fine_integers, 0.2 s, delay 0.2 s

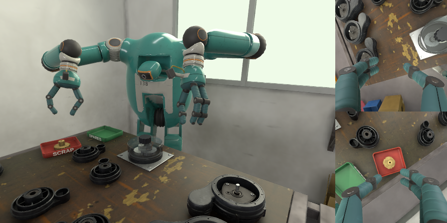R 488 -258 132, 35 -1 -94, 52 -83 20, 40, tips 0 -29 146, 12 28 147, -12 28 146. L 589 208 160, 37 -1 -93, -78 -55 -30, 54, tips 0 36 145, 12 -35 147, -12 -35 146. Base. Camera 1113 226 325, -95 -15 -27, -15 99 1
48770,-25763,13193,28541,8719,5131,4021,0,-2944,14554,1152,2778,14674,-1152,2796,14626,58909,20774,15985,-25801,13955,-4993,5398,0,3607,14547,1152,-3531,14674,-1151,-3470,14632,0,0,0

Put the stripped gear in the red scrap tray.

done
